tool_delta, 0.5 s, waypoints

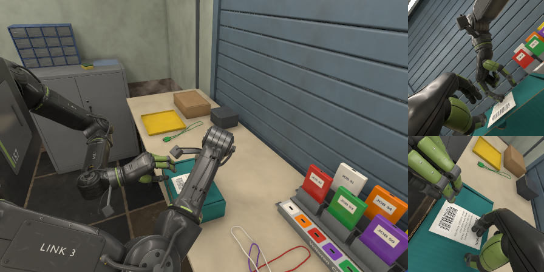R 7 502 503, 3 99 -12, -22 13 97, 41, tips 15 21 125, 23 78 126, 7 75 126, -10 40 66, -21 39 59. L -104 478 513, 72 56 42, -56 82 -13, 26, tips 15 -26 125, 23 -67 125, 7 -67 125, -10 -40 66, -22 -39 59. Base. Camera 592, 1 55 84, 100 -2 0

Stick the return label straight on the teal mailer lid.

R559494490502500501497t500500500i500495500m500498499r500501498l499500500 L399480509500509496557t500529500i500472500m500472500r500500499l500500500 B500500500
